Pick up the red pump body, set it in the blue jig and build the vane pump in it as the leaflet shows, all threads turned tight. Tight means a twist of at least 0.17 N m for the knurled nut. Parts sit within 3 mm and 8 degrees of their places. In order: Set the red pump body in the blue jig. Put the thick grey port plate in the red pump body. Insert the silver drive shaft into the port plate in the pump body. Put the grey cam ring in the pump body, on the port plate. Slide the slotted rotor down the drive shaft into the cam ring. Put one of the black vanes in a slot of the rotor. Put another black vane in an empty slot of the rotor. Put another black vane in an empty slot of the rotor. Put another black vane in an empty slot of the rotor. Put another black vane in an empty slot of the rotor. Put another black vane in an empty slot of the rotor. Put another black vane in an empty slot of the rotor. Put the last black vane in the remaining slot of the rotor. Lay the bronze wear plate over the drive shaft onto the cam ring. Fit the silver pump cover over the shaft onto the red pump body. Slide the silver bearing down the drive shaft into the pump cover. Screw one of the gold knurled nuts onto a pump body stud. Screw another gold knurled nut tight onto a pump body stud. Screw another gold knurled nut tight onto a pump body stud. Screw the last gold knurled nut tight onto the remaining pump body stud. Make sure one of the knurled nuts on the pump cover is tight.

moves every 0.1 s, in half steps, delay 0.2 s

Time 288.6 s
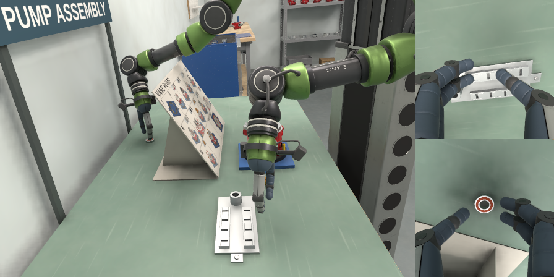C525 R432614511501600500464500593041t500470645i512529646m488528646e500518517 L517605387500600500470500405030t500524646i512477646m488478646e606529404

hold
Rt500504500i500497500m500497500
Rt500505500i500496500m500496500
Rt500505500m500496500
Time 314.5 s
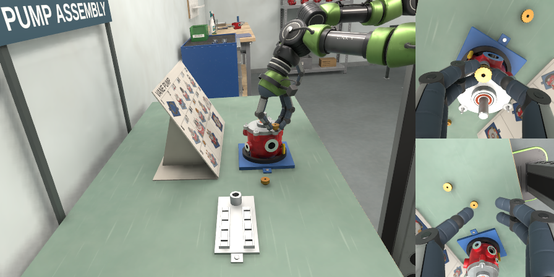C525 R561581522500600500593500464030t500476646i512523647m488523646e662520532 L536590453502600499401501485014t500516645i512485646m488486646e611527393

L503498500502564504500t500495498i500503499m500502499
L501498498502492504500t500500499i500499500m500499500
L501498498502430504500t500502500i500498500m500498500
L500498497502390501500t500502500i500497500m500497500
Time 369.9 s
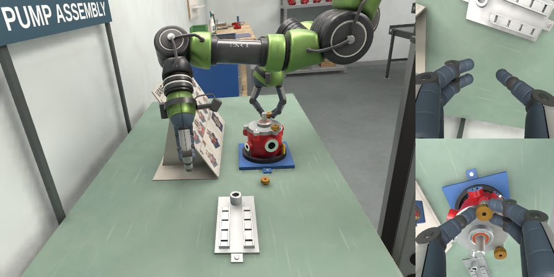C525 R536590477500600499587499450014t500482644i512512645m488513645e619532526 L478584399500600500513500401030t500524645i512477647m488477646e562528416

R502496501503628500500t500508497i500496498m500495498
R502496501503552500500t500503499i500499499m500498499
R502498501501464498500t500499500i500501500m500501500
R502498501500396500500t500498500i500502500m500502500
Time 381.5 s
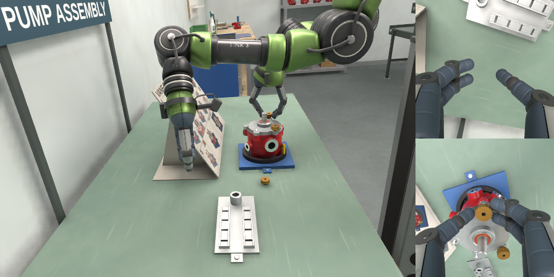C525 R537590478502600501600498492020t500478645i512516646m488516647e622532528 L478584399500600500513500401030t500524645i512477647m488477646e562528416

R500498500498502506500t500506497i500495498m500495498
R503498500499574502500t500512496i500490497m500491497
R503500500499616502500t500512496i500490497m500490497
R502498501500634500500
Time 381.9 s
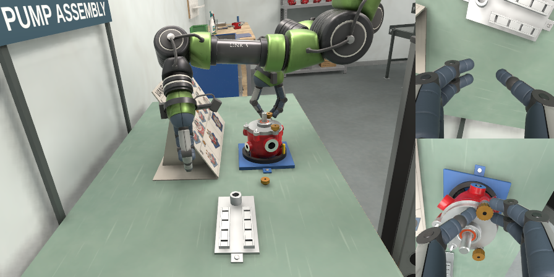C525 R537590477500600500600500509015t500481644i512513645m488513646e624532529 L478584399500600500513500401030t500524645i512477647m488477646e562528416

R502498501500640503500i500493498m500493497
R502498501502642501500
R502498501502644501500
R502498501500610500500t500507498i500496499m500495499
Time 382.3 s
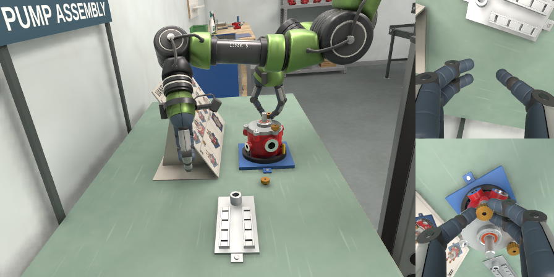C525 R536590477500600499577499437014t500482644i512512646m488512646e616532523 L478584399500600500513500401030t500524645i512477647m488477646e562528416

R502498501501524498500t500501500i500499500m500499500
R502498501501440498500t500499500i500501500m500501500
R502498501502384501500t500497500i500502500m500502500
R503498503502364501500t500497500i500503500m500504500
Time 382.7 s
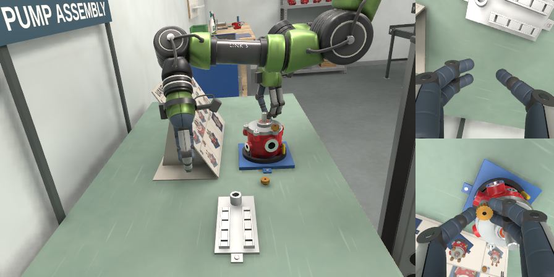C525 R536590477500600499555499417016t500480645i512514647m488513646e612532519 L478584399500600500513500401030t500524645i512477647m488477646e562528416

R503498503500358503500t500497500
R502498501500360503500t500503499i500497499m500497499
R500498500499366504500t500508498i500493498m500493498
R498498499499378504500t500499500i500499500m500499500
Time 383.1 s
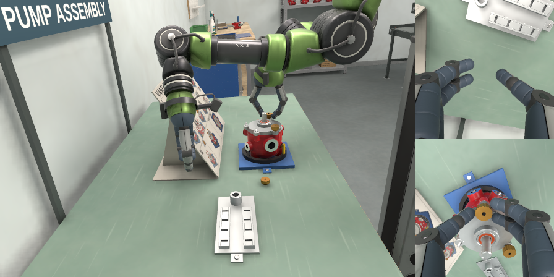C525 R537590478502600501599499490019t500478645i512515646m488515646e621532527 L478584399500600500513500401030t500524645i512477647m488477646e562528416

R498496499497414503500t500502500i500499500m500499500
R498496499497454503500t500507498i500496498m500497499
Rt500511496i500492496m500493497
Rt500505498i500494498m500496498
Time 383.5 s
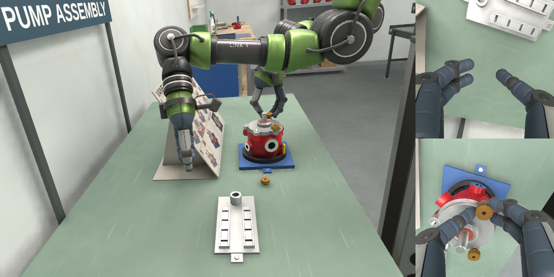C525 R536590477500600500594499535016t500480644i512514646m488513646e626532529 L478584399500600500513500401030t500524645i512477647m488477646e562528416

Rt500505499i500493498m500495499
hold
R502498501500520500500t500506498i500491497m500494498
R503498503500558500500t500507498i500490497m500493497
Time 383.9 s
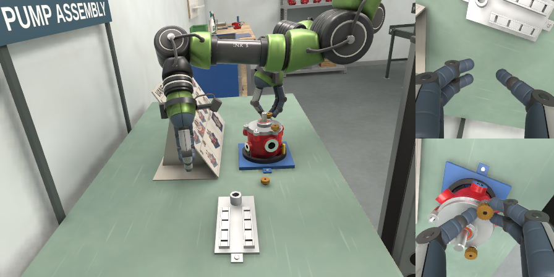C525 R536590477500600500593500537015t500482644i512514646m488513646e626532529 L478584399500600500513500401030t500524645i512477647m488477646e562528416

R502500501500596500500t500508497m500492497
R502498501500622500500t500510497i500491497m500492497
R502498501499634502500
R502498501500640503500m500492497
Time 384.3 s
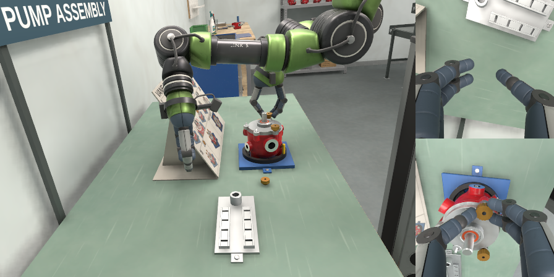C525 R536590477501600500600499494014t500481644i512512646m488512645e623532528 L478584399500600500513500401030t500524645i512477647m488477646e562528416

R502498501502642501500
R502498501502644501500t500510496
R503498503500616500500t500507498i500494498m500495498
R503498503501534498500t500502500i500499500m500499500
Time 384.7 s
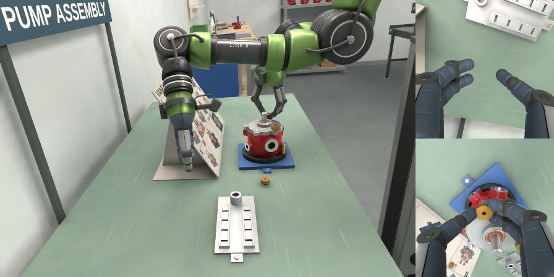C525 R536590477500600499564499423013t500482644i512513646m488512646e613532521 L478584399500600500513500401030t500524645i512477647m488477646e562528416

R503498503501448498500t500499500i500501500m500501500
R502498501503388500500t500497500i500502500m500502500
R503500503502364501500t500496500i500503500m500503500
R502498501500358503500m500503500
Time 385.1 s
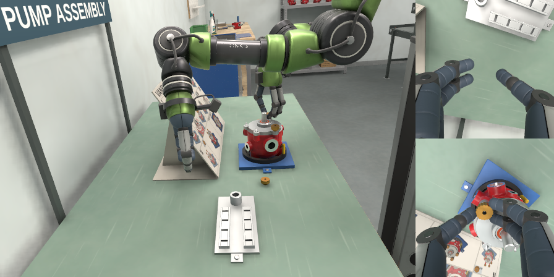C525 R536590477501600500568499426018t500480645i512515647m488514646e614532521 L478584399500600500513500401030t500524645i512477647m488477646e562528416

R502498501499358502500t500503501i500499500m500501501
R500498500497364503500i500499500m500501501
R498498499499378504500t500504500
R498496499498446506500t500503498i500497499m500497499
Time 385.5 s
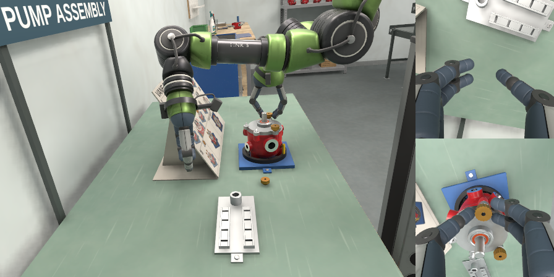C525 R537590478502600501600498498020t500479646i512516647m488516647e623532528 L478584399500600500513500401030t500524645i512477647m488477646e562528416

R500496500499524504500t500507497i500493498m500493498
R503498500499590502500t500511495i500490496m500490496
R503498500499622502500i500492497m500492497
R502498501499636502500t500512496i500492498
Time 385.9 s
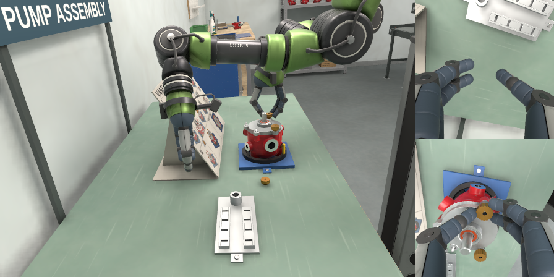C525 R537590478501600500600499504014t500481645i512512646m488513646e624532529 L478584399500600500513500401030t500524645i512477647m488477646e562528416

R502496501500642503500i500493498
R502496501502644501500m500493498
R502498501502642501500t500510497
R502498501501586498500t500505499i500496499m500496499
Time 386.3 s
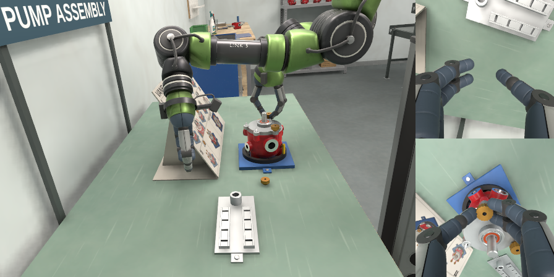C525 R536590478500600499573499432014t500482644i512512646m488513646e615532522 L478584399500600500513500401030t500524645i512477647m488477646e562528416

R502498501501498498500t500499500i500501500m500500499
R502498501501418498500t500498500i500501500m500501500
R502498501502376501500t500497500i500502500m500503500
R503498503500362503500t500497500i500503500m500504500
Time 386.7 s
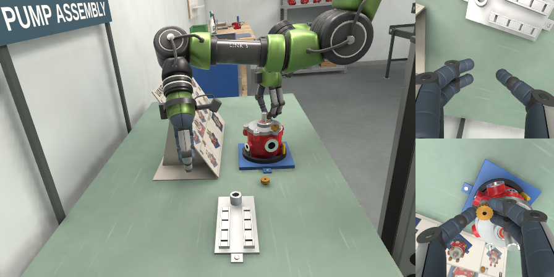C525 R536590477501600499559499419017t500480645i512514647m488514646e612532520 L478584399500600500513500401030t500524645i512477647m488477646e562528416

R503498503500358503500t500499501i500499500m500502501
R502498501500360503500t500504501i500499500m500501501
R500498500500366503500i500499500m500501501
R498496499499402504500t500501500i500499500m500499500
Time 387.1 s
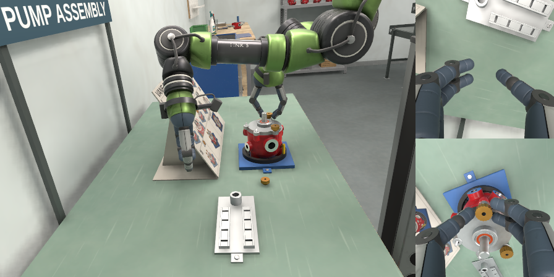C525 R537590478501600501599499486021t500478646i512515647m488517647e622532527 L478584399500600500513500401030t500524645i512477647m488477646e562528416

R500498500497478503500t500505497i500495498m500495498
R501498498497552503500t500510496i500492497m500492497
R503498500499606502500t500511496i500490497m500491497
R502498501499630502500
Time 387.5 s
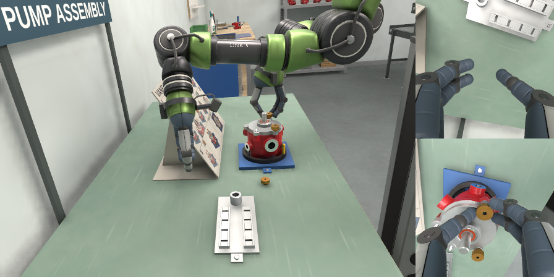C525 R536590477501600500599499514015t500481645i512513646m488514646e625532529 L478584399500600500513500401030t500524645i512477647m488477646e562528416

R502498501499640502500t500512496
R502498501500642503500i500492497m500493498
R502498501502642501500
R502498501503628500500t500508497i500494497m500495498
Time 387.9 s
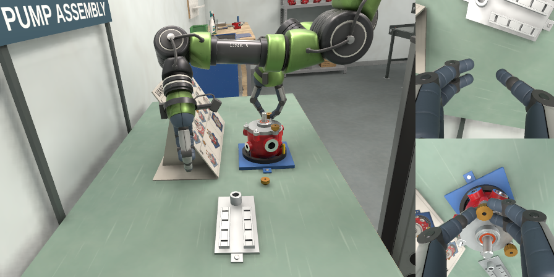C525 R536590477500600499575499433013t500482645i512512646m488513646e617532524 L478584399500600500513500401030t500524645i512477647m488477646e562528416

R502498501501552498500t500503499i500498499m500498499
R502498501501464498500t500499500i500501500m500501500
R502498501500396500500t500498500i500502500m500502500
R502498501502368501500t500497500i500503500m500503500
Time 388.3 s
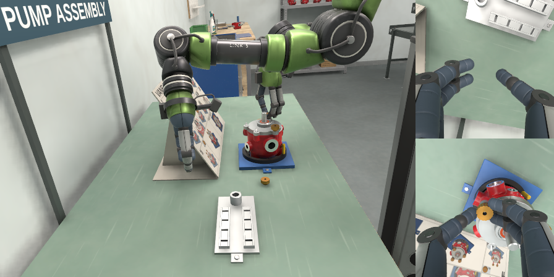C525 R536590477500600499551499414015t500481645i512514646m488514646e611532519 L478584399500600500513500401030t500524645i512477647m488477646e562528416

R503498503500360503500t500496500i500503500m500504500
R502498501500360503500t500499500i500499500m500501501
R500498500500364503500t500505499i500495499m500497500
R500498500499372504500t500500501i500499500m500501500
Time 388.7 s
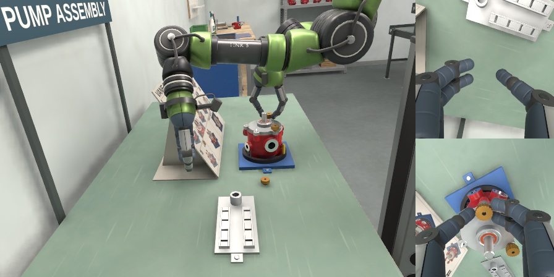C525 R537590477501600500599499484022t500477645i512516646m488517646e621532527 L478584399500600500513500401030t500524645i512477647m488477646e562528416

R498496499499430504500t500499500m500501500
R500498500497510503500t500504499i500497499m500497499
R502498501499578502500t500510497i500492498m500492498
R503498500499618502500t500512496i500490497m500490497
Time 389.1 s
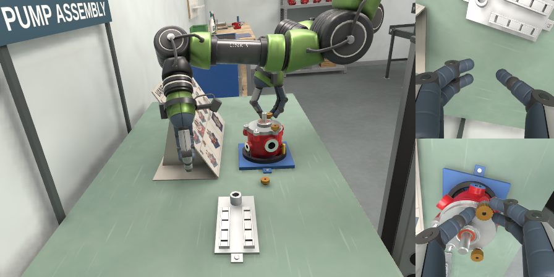C525 R536590477500600501598500521019t500479645i512515646m488516646e625532529 L478584399500600500513500401030t500524645i512477647m488477646e562528416

R502498501499634502500t500509497i500493498m500494498
R502498501500642503500t500510496
R502498501502642501500i500494497m500494498
R502498501502642501500t500511496i500492497m500493498
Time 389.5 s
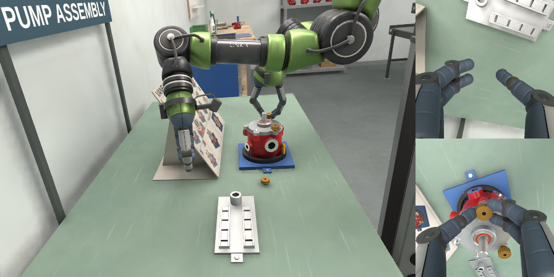C525 R537590477500600499588499452014t500481644i512512646m488513645e618532525 L478584399500600500513500401030t500524645i512477647m488477646e562528416

R502496501500602500500t500506499i500496499m500496499
R502498501500516500500t500501500i500499500m500499500
R502498501501432498500t500498500i500501500m500501500
R502498501503382500500t500497500i500502500m500503500
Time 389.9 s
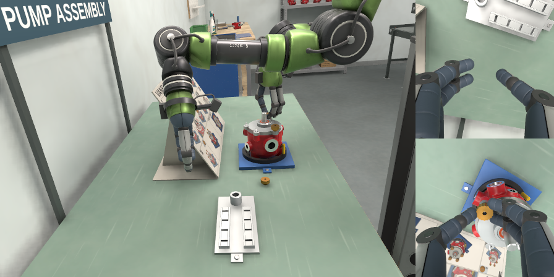C525 R536590477499600499546500411015t500481645i512513646m488514646e611532518 L478584399500600500513500401030t500524645i512477647m488477646e562528416

R503498503502364501500t500497500i500503500m500504500
R502498501500358503500
R502498501500360503500t500503501i500499500m500499501
R500498500499364504500i500499500
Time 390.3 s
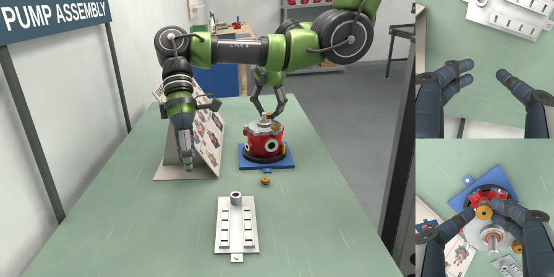C525 R537590477501600500596499472022t500478645i512516647m488517646e619532525 L478584399500600500513500401030t500524645i512477647m488477646e562528416

R500498500499380504500t500501500i500500501
R498496499496418505500t500503498i500497499m500498499
Rt500508496i500493497m500495497
Rt500513495i500489496m500491496
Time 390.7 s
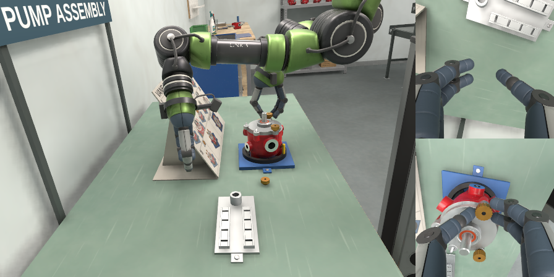C525 R536590477500600501595499531018t500480645i512515647m488515647e626532529 L478584399500600500513500401030t500524645i512477647m488477646e562528416

R502498501499496502500t500509498i500491497m500493498
Rt500508498i500490497
hold
hold
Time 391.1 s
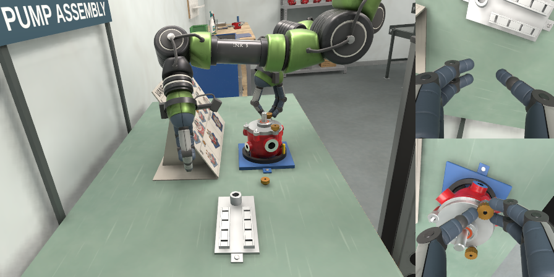C525 R536590477500600499593501537014t500482644i512514646m488513646e626532530 L478584399500600500513500401030t500524645i512477647m488477646e562528416

R503500500500524500500
R503500500501562498500
R503500500501600498500
R502500501500624500500t500510496m500493497
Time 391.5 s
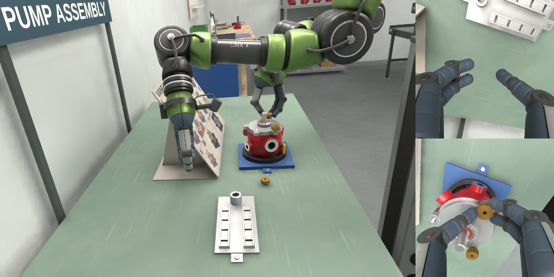C525 R536590477500600500597500525014t500482644i512513646m488513646e626532529 L478584399500600500513500401030t500524645i512477647m488477646e562528416

R502498501499636502500
R503498503500642503500
R503498503502642501500
R503498503502642501500
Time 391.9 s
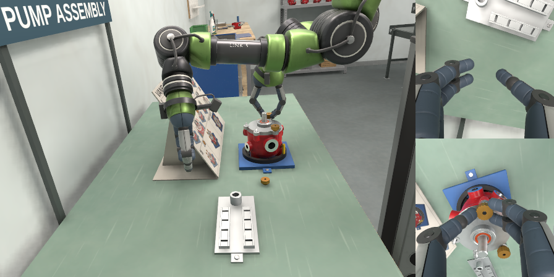C525 R536590477500600499588499453013t500482644i512513646m488513646e618532525 L478584399500600500513500401030t500524645i512477647m488477646e562528416

R503498503501608498500t500506498i500495498m500496499
R503498503501524498500t500501500i500499500m500499500
R502498501501440498500t500499500i500501500m500501500
R502498501500386500500t500497500i500502500m500502500
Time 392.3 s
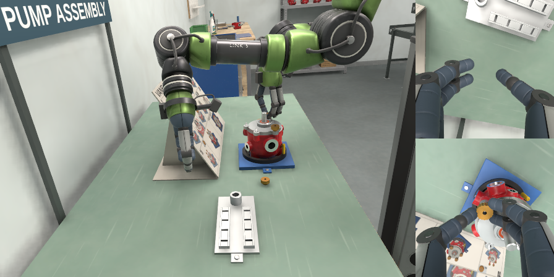C525 R536590477500600499549500413015t500481644i512514647m488513646e610532518 L478584399500600500513500401030t500524645i512477647m488477646e562528416

R504500501502364501500t500497500i500503500m500504500
R502498501500358503500t500497500
R502498501500358503500t500501500i500498499m500499500
R500498500499364504500t500506499i500493498m500494499
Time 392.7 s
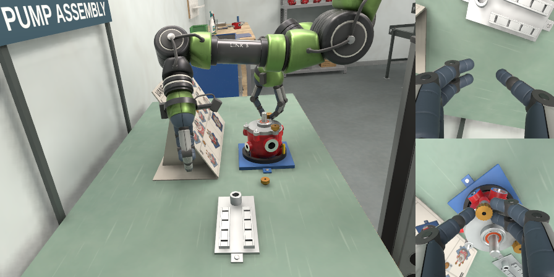C525 R537590478502600500595498470022t500477645i512517647m488517646e619532525 L478583399500600500513500401030t500524645i512477647m488477646e562528416

R498496499499384504500t500501501i500499500m500499501
R498496499498454506500t500502500i500499500m500499500
R500496500497530503500t500506498i500496499m500497499
R502498501499592502500t500508497i500494498m500495498
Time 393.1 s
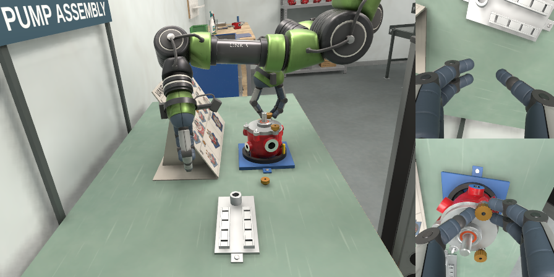C525 R537590477501600501597499524018t500479645i512514646m488514646e625532529 L478584399500600500513500401030t500524645i512477647m488477646e562528416

R500498500499624502500i500493498m500494498
R500498500499638502500t500507498i500495498
R502498501500642503500t500508497i500494498
R502498501502642501500t500509497i500493498m500494498
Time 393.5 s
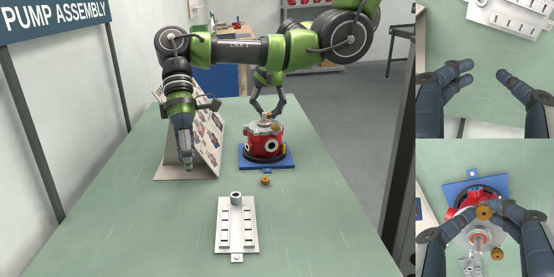C525 R537590477501600499594499465014t500481644i512512646m488513646e620532526 L478584399500600500513500401030t500524645i512477647m488477646e562528416

R502498501502640501500
R502496501503578500500t500504499i500497499m500497499
R502498501501488498500t500499500i500501500m500501500
R502498501501412498500t500498500i500502500m500502500
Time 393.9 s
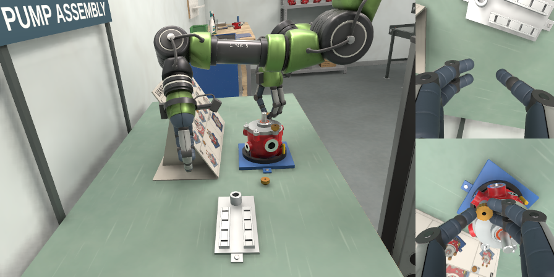C525 R536590477499600499545500410014t500481644i512512646m488513646e610532518 L478584399500600500513500401030t500524645i512477647m488477646e562528416

R503498503500374500500t500497500i500503500m500503500
R503498503500362503500t500497500m500503500
R502498501500358503500t500499501m500500501
R500498500500360503500t500502501i500499500
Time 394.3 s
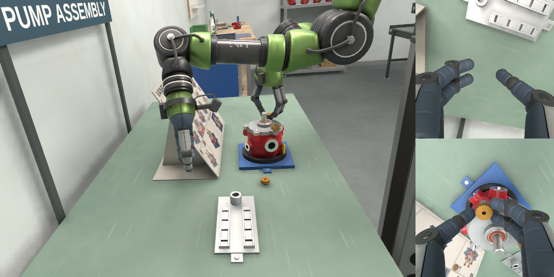C525 R537590477501600500591499459021t500477644i512516646m488516646e617532524 L478584399500600500513500401030t500524645i512477647m488477646e562528416

R500498500499366504500t500503501i500499500
R498496499497408503500t500504500
R500498500497486503500t500503499i500498499m500497499
R502498501497560503500t500507497i500494498m500493497
